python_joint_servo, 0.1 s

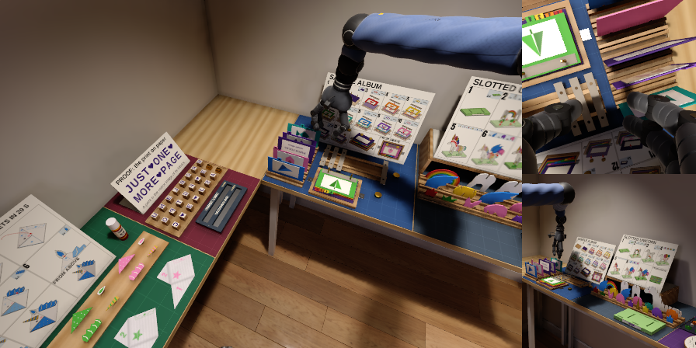R joints 95 27 -107 72 -72 13 85, 937 -180 959, 0 11 -99, 63 77 8, 49, tips 0 -43 177, 15 30 178, -15 28 178. Torso joints 773. Base. Camera 137 1 1586, 65 6 -75, 9 -100 0
arm.servo_j([1.654, 0.469, -1.876, 1.248, -1.259, 0.226, 1.484])
arm.gripper.move(0.049)
arm.move_thumb(0.000, -0.043, 0.177)
arm.move_index(0.015, 0.030, 0.178)
arm.move_middle(-0.015, 0.028, 0.178)
torso.move(0.773)
base.move(0.000, 0.000, 0.000)

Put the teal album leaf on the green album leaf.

arm.servo_j([1.650, 0.410, -1.881, 1.184, -1.263, 0.206, 1.794])
arm.gripper.move(0.027)
arm.move_thumb(0.000, -0.031, 0.177)
arm.move_index(0.015, 0.018, 0.178)
arm.move_middle(-0.015, 0.016, 0.178)
torso.move(0.775)
